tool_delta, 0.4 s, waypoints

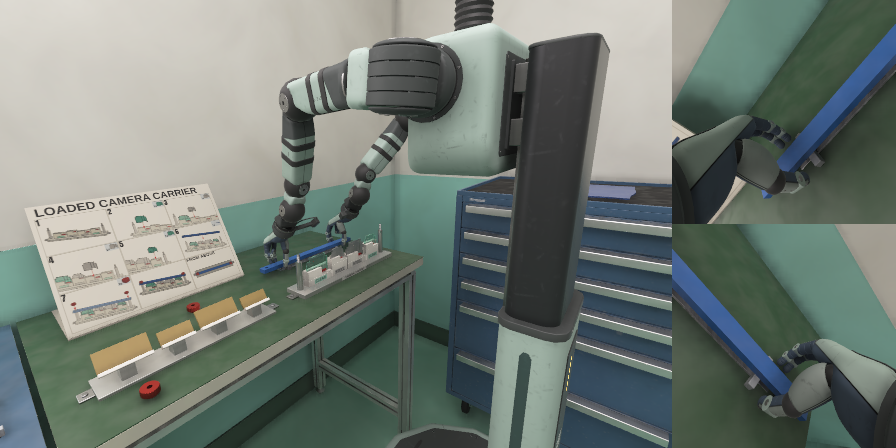R -10 368 1150, 0 100 -1, -74 1 67, 46, tips 13 10 105, 20 69 105, 5 68 105, -8 34 56. L -187 367 957, 1 100 -2, 74 -2 -68, 45, tips 12 -11 104, 20 -68 106, 5 -68 105, -8 -34 55. Base. Camera 391, -1 25 97, 100 4 0

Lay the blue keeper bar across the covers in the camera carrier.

R500500500500500500492t500505500i500495500m500495500r500500500 L500500500500500500491t500494500i500505500m500505500r500500500 B500500500
